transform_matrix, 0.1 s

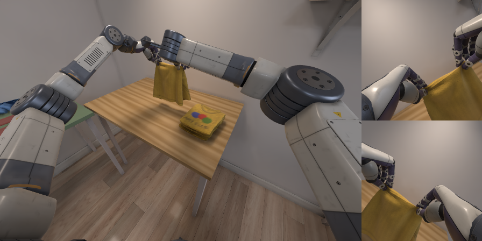R 722 116 283, 54 12 -83, 83 -20 51, 1, tips 16 41 124, 22 54 127, 5 58 125, -12 49 121, -28 50 109. L 782 237 284, 38 -36 -85, -74 43 -52, 0, tips 16 -38 124, 22 -53 126, 4 -54 126, -13 -47 122, -28 -49 109. Base. Head 9 40. Camera 134 14 453, 76 12 -64, 16 -99 0
right matrix: 0.109 0.834 0.541 0.722 0.972 -0.204 0.118 0.116 0.209 0.513 -0.832 0.283; gripper: 0.001; thumb: 0.016 0.041 0.124; index: 0.022 0.054 0.127; middle: 0.005 0.058 0.125; ring: -0.012 0.049 0.121; little: -0.028 0.050 0.109
left matrix: -0.548 -0.743 0.385 0.782 -0.830 0.425 -0.361 0.237 0.105 -0.517 -0.849 0.284; gripper: 0.000; thumb: 0.016 -0.038 0.124; index: 0.022 -0.053 0.126; middle: 0.004 -0.054 0.126; ring: -0.013 -0.047 0.122; little: -0.028 -0.049 0.109
base: 0.000 0.000 0.000
head: 0.160 0.700

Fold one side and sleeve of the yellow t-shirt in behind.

right matrix: 0.109 0.833 0.543 0.724 0.971 -0.205 0.120 0.122 0.211 0.514 -0.831 0.269; gripper: 0.000; thumb: 0.020 0.078 0.103; index: 0.018 0.027 0.114; middle: 0.005 0.049 0.121; ring: -0.012 0.049 0.122; little: -0.028 0.051 0.109
left matrix: -0.547 -0.743 0.385 0.785 -0.830 0.425 -0.360 0.244 0.104 -0.517 -0.850 0.270; thumb: 0.021 -0.075 0.104; index: 0.019 -0.029 0.115; middle: 0.005 -0.042 0.120; little: -0.027 -0.049 0.109
